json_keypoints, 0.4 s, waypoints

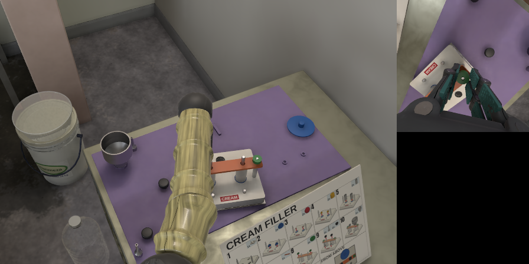R 788 -238 146, 0 0 -100, 7 100 0, 24. Base. Camera 306 -736 1132, 45 45 -77, 71 -70 0
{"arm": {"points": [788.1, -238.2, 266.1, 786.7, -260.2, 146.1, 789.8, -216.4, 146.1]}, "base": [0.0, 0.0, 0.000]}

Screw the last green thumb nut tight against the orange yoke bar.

{"arm": {"points": [787.8, -238.1, 265.6, 781.8, -246.2, 145.6, 793.8, -230.3, 145.6]}}
